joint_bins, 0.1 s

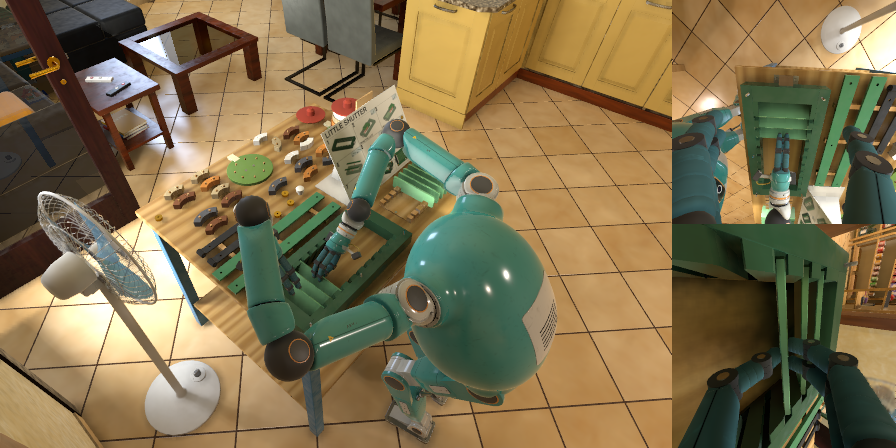R joints 126 44 -95 122 56 -28 44, 395 160 42, 10 75 -66, 6 65 75, 2, tips 0 -10 144, 12 9 146, -12 9 146. L joints 152 101 -90 108 -57 107 38, 411 329 244, -2 -10 -99, 99 -11 -1, 126, tips 0 75 145, 12 -74 147, -12 -74 147. Torso joints 337. Base. Camera -82 760 1122, 38 -55 -74, -82 -57 0

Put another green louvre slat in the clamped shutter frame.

128 128 128 128 128 128 128 0 128 114 136 128 139 134 128 141 135 128 128 128 128 128 128 128 255 128 128 128 128 128 128 128 128 128 128 128 128 128
